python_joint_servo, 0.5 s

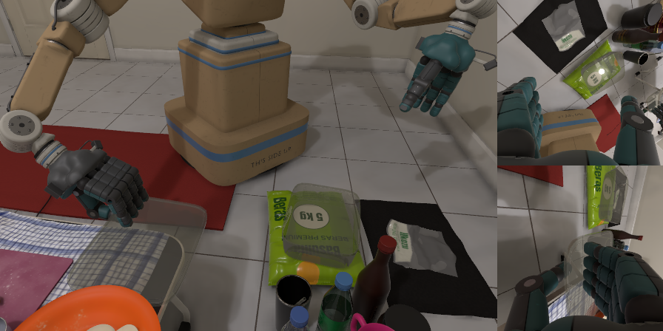R joints 12 58 42 124 -67 -112, 454 -618 282, 52 49 -70, 49 50 71, 21, tips 0 -30 180, 43 17 184, 14 17 184, -14 17 184, -43 17 184. L joints 62 17 66 39 -108 119, 684 133 427, -11 -34 -94, 21 -93 31, 156, tips 0 97 180, 43 -93 183, 14 -93 183, -14 -93 183, -43 -93 183. Torso joints 105. Camera 1067 -721 788, -66 49 -57, 60 80 0
right.servo_j([0.204, 1.004, 0.725, 2.160, -1.168, -1.950])
right.gripper.move(0.021)
right.move_thumb(0.000, -0.030, 0.180)
right.move_index(0.043, 0.017, 0.184)
right.move_middle(0.014, 0.017, 0.184)
right.move_ring(-0.014, 0.017, 0.184)
right.move_little(-0.043, 0.017, 0.184)
left.servo_j([1.083, 0.294, 1.153, 0.672, -1.882, 2.079])
left.gripper.move(0.156)
left.move_thumb(0.000, 0.097, 0.180)
left.move_index(0.043, -0.093, 0.183)
left.move_middle(0.014, -0.093, 0.183)
left.move_ring(-0.014, -0.093, 0.183)
left.move_little(-0.043, -0.093, 0.183)
torso.move(0.105)

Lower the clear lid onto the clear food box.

right.servo_j([0.132, 1.033, 0.834, 2.204, -1.130, -1.885])
right.gripper.move(0.001)
right.move_thumb(0.000, -0.016, 0.176)
right.move_index(0.043, 0.010, 0.181)
right.move_middle(0.014, 0.010, 0.181)
right.move_ring(-0.014, 0.009, 0.181)
right.move_little(-0.043, 0.009, 0.181)
left.servo_j([1.083, 0.295, 1.155, 0.672, -1.883, 2.079])
